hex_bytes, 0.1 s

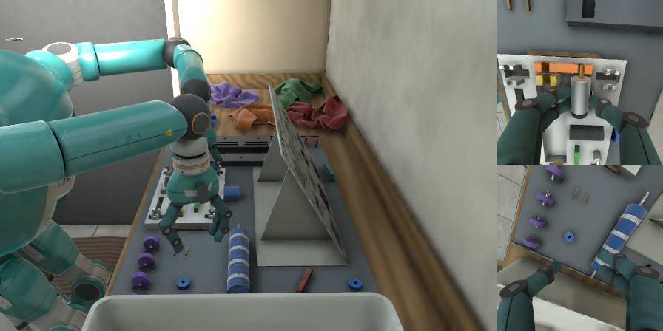R -94 474 580, 0 100 -1, 86 1 51, 56, tips 0 -37 146, 12 36 146, -12 36 147. L -130 564 965, 0 100 1, 100 0 1, 22, tips 0 20 145, 12 -20 146, -12 -19 146. Base. Camera 606, 0 49 87, 100 0 0

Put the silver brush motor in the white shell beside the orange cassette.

8008008008008008008D88008008008008008008008008008017FF7FB80678B800F12800800800800800800800800800800800800
